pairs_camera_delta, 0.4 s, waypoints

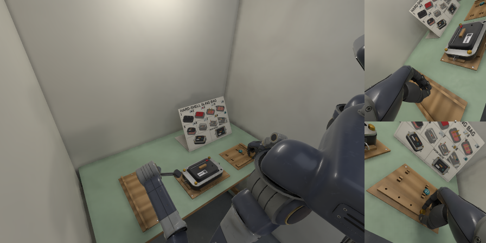R 453 225 1168, -3 85 53, -56 -45 69, 5, tips 15 32 124, 16 60 126, 6 43 74, -10 40 66, -21 39 59. L -114 292 809, -3 85 53, 8 53 -85, 0, tips 15 -42 124, 24 -50 125, 6 -50 125, -10 -41 60, -21 -40 54. Base. Camera 1623, 3 -85 -53

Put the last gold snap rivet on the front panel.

R: position x=+0 y=-8 z=-5 rotation rx=-0.1 ry=+0.0 rz=+0.0 grip=-5 thumb thumb_x=+1 thumb_y=+15 thumb_z=-4 index index_x=+2 index_y=-15 index_z=-5 middle middle_x=+0 middle_y=+0 middle_z=-5 ring ring_x=+0 ring_y=+0 ring_z=-5 little little_x=+1 little_y=+0 little_z=-3 | L: position x=+0 y=+0 z=+0 thumb thumb_x=+0 thumb_y=-4 thumb_z=-1 index index_x=-1 index_y=+2 index_z=-1 middle middle_x=+0 middle_y=+2 middle_z=-1 ring ring_x=+0 ring_y=+0 ring_z=+0 little little_x=+0 little_y=+0 little_z=+0 | base forward=+0 left=+0 turn_left=+0.0
